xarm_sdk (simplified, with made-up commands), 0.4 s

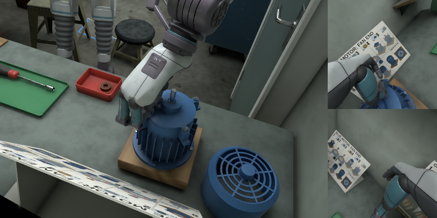R 683 -70 364, 0 0 -100, 100 0 0, 119, tips 21 -14 152, 30 130 154, 6 130 155. L 723 324 178, -7 5 -100, -81 58 8, 3, tips 25 -42 132, 26 -75 136, 9 -55 91. Base. Camera 1102 329 621, -68 6 -73, -4 99 12
right.set_servo_cartesian([682.6, -70.4, 364.1, -180.0, 0.0, 90.0])
right.set_gripper_position(850)
right.move_thumb(21.3, -13.6, 151.9)
right.move_index(30.0, 129.6, 153.6)
right.move_middle(5.7, 130.3, 154.5)
left.set_servo_cartesian([723.0, 323.5, 177.6, 175.2, 0.0, -125.8])
left.set_gripper_position(19)
left.move_thumb(25.2, -42.1, 132.3)
left.move_index(26.5, -75.2, 135.6)
left.move_middle(9.0, -55.0, 90.6)
base.move(0.0, 0.0, 0.0)

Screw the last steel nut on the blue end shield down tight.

right.set_servo_cartesian([682.5, -69.8, 364.3, -180.0, 0.0, 90.0])
right.move_index(30.0, 129.5, 153.6)
right.move_middle(5.7, 130.2, 154.5)
left.set_servo_cartesian([721.7, 325.4, 179.5, 175.6, 0.0, -113.0])
left.set_gripper_position(42)
left.move_thumb(23.2, -38.2, 133.4)
left.move_index(26.2, -75.0, 135.6)
left.move_middle(8.5, -54.8, 92.3)
